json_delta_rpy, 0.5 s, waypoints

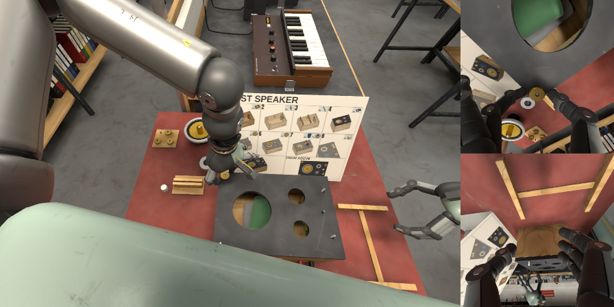R 363 -371 963, -6 57 -82, -99 -11 0, 70, tips 0 -45 145, 23 44 147, 0 43 147, -23 43 147. L 361 86 963, 0 1 -100, -83 56 1, 34, tips 0 27 145, 23 -103 129, 0 -25 147, -23 -102 129. Base. Camera 121 14 1474, 52 12 -85, 23 -97 0

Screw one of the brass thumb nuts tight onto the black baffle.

{"right": {"position": {"x": 0.0, "y": 0.1, "z": 0.2}, "thumb": {"thumb_x": 0.0, "thumb_y": 0.0, "thumb_z": 0.5}, "index": {"index_x": 0.0, "index_y": -0.4, "index_z": 0.0}, "middle": {"middle_x": 0.0, "middle_y": 0.1, "middle_z": 0.0}, "ring": {"ring_x": 0.0, "ring_y": 0.5, "ring_z": 0.0}}, "left": {"position": {"x": -0.5, "y": -0.1, "z": 0.0}, "rotation": {"roll": -0.1, "pitch": 0.2, "yaw": 0.5}, "grip": 0.13, "thumb": {"thumb_x": 0.0, "thumb_y": -10.1, "thumb_z": 0.0}, "index": {"index_x": 0.0, "index_y": -0.3, "index_z": 0.1}, "middle": {"middle_x": 0.0, "middle_y": 9.0, "middle_z": 0.0}, "ring": {"ring_x": 0.0, "ring_y": 0.5, "ring_z": 0.6}}}
